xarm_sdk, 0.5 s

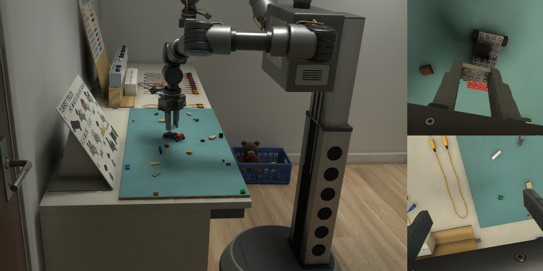R 424 -378 324, 0 0 -100, 0 100 0, 110. L 513 -13 69, -1 0 -100, -72 -70 1, 31. Base. Camera 610 1610 668, -13 -92 -36, -99 12 4
right.set_servo_cartesian([424.2, -377.9, 323.8, -179.9, 0.0, 180.0])
right.set_gripper_position(850)
left.set_servo_cartesian([513.0, -12.6, 69.1, 179.6, 0.5, -45.7])
left.set_gripper_position(242)
base.move(0.0, 0.0, 0.0)

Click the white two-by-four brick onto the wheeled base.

right.set_servo_cartesian([424.3, -377.8, 323.8, -180.0, 0.0, 180.0])
left.set_servo_cartesian([529.7, -40.7, 44.0, 180.0, 0.2, -44.7])
left.set_gripper_position(3)
